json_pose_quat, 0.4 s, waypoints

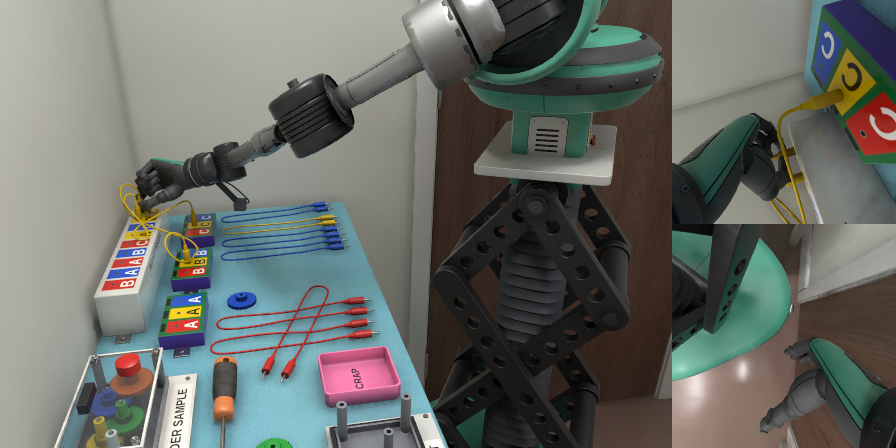R -21 -271 450, -68 -6 -73, 73 -6 -68, 96, tips 15 -12 123, 21 106 124, 4 106 125, -13 107 122, -28 104 102. L 717 201 891, 55 72 -42, -81 58 -5, 0, tips 16 -36 106, 19 -56 108, 7 -45 62, -10 -43 56, -22 -42 51. Base. Camera -103 953 1319, 40 -81 -42, -90 -43 -3
{"right": {"position": [-0.021, -0.271, 0.450], "rotation": [0.232, -0.670, -0.646, 0.284], "gripper": 0.096, "thumb": [0.015, -0.012, 0.123], "index": [0.021, 0.106, 0.124], "middle": [0.004, 0.106, 0.125], "ring": [-0.013, 0.107, 0.122], "little": [-0.028, 0.104, 0.102]}, "left": {"position": [0.717, 0.201, 0.891], "rotation": [0.487, -0.396, 0.745, 0.227], "gripper": 0.000, "thumb": [0.016, -0.036, 0.106], "index": [0.019, -0.056, 0.108], "middle": [0.007, -0.045, 0.062], "ring": [-0.010, -0.043, 0.056], "little": [-0.022, -0.042, 0.051]}, "base": [0.000, 0.000, 0.000]}

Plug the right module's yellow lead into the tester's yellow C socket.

{"right": {"position": [-0.021, -0.270, 0.450]}, "left": {"position": [0.709, 0.192, 0.899], "rotation": [0.483, -0.398, 0.747, 0.225], "gripper": 0.001, "thumb": [0.016, -0.034, 0.106], "index": [0.018, -0.058, 0.109], "middle": [0.007, -0.044, 0.063], "little": [-0.022, -0.041, 0.052]}}
